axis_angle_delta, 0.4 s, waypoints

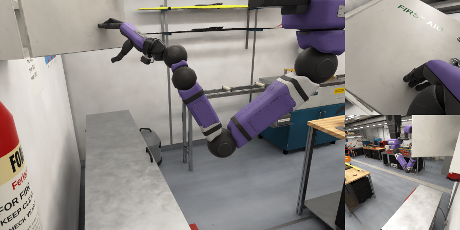R 586 -287 1575, 74 -60 -31, 24 -19 95, 93, tips 15 -10 122, 21 103 119, 4 105 123, -12 106 119, -28 102 98. Base. Camera 654 600 1617, -28 -90 -33, -95 31 -4

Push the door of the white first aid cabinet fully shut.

position: 6.0 -8.6 0.0; rotation: 0.30 0.33 0.89 6.1; thumb: 0.0 0.0 0.0; middle: 0.0 0.0 0.0; ring: 0.0 0.0 0.0; little: 0.0 0.0 0.0
base: 0.0 0.0 0.0
